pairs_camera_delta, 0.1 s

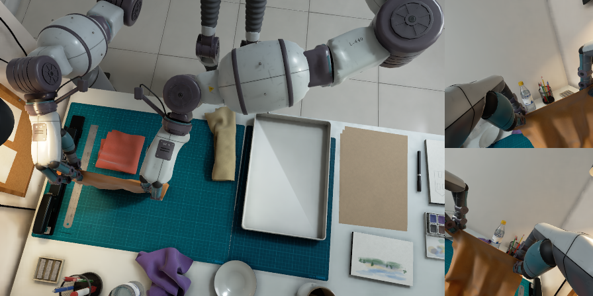R -371 64 827, 16 62 77, -9 79 -61, 0, tips 21 48 154, 31 63 155, 6 60 154. L -173 93 805, -26 56 78, 13 -78 61, 0, tips 23 -47 154, 31 -63 155, 6 -59 154. Base. Camera 1038, 1 -29 -96

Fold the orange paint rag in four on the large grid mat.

R: position x=-3 y=+14 z=+3 rotation rx=+0.8 ry=+0.1 rz=+0.5 thumb thumb_x=+1 thumb_y=+18 thumb_z=-6 index index_x=-1 index_y=-12 index_z=-5 middle middle_x=+0 middle_y=-4 middle_z=-2 | L: position x=-2 y=+16 z=+3 rotation rx=+0.9 ry=+0.2 rz=-0.1 grip=+1 thumb thumb_x=-1 thumb_y=-16 thumb_z=-6 index index_x=-1 index_y=+10 index_z=-3 middle middle_x=+0 middle_y=+2 middle_z=-1 | base forward=+0 left=+0 turn_left=+0.0
